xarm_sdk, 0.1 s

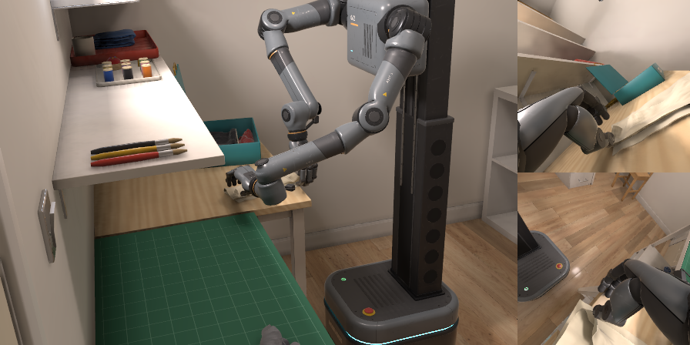R 374 78 824, 9 -40 -91, -18 89 -41, 25, tips 17 26 124, 25 67 125, 6 67 125, -14 68 121. L 593 91 829, 21 -67 -71, -22 67 -70, 24, tips 17 -27 123, 25 -67 125, 6 -67 125, -14 -68 121. Base. Camera 957 1779 1581, -23 -90 -38, -96 27 -6
right.set_servo_cartesian([374.2, 78.3, 824.4, -155.7, 0.2, -168.4])
right.set_gripper_position(217)
right.move_thumb(16.9, 26.2, 123.6)
right.move_index(25.4, 67.4, 124.7)
right.move_middle(5.6, 67.2, 124.9)
right.move_ring(-14.4, 67.7, 120.9)
left.set_servo_cartesian([593.1, 90.9, 829.0, -135.2, -0.3, -161.9])
left.set_gripper_position(214)
left.move_thumb(16.8, -26.7, 123.4)
left.move_index(25.4, -67.3, 124.6)
left.move_middle(5.6, -67.3, 124.9)
left.move_ring(-14.4, -67.7, 121.1)
base.move(0.0, 0.0, 0.0)

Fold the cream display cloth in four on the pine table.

right.set_servo_cartesian([367.7, 79.2, 833.0, -158.8, 0.7, -171.9])
right.set_gripper_position(242)
right.move_thumb(17.0, 24.6, 123.6)
right.move_index(25.4, 68.4, 124.7)
right.move_middle(5.6, 68.7, 124.9)
right.move_ring(-14.4, 69.2, 120.9)
left.set_servo_cartesian([591.7, 99.2, 838.6, -136.7, -0.3, -161.4])
left.set_gripper_position(223)
left.move_thumb(16.8, -25.7, 123.4)
left.move_index(25.3, -67.7, 124.6)
left.move_middle(5.6, -67.6, 124.8)
left.move_ring(-14.4, -68.1, 121.1)
